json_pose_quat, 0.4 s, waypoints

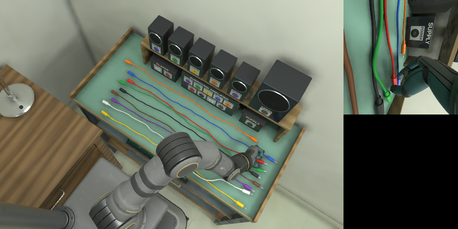R 504 -292 15, 19 -68 -71, 97 22 5, 13, tips 12 22 104, 13 57 106, 5 37 62. Base. Camera 111 -148 1062, 32 21 -92, 56 -83 0
{"arm": {"position": [0.504, -0.292, 0.015], "rotation": [0.309, 0.585, 0.717, -0.219], "gripper": 0.013, "thumb": [0.012, 0.022, 0.104], "index": [0.013, 0.057, 0.106], "middle": [0.005, 0.037, 0.062]}, "base": [0.000, 0.000, 0.000]}

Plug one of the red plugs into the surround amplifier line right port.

{"arm": {"position": [0.504, -0.292, 0.009], "rotation": [0.309, 0.583, 0.719, -0.218], "thumb": [0.013, 0.022, 0.105], "index": [0.013, 0.056, 0.105]}}
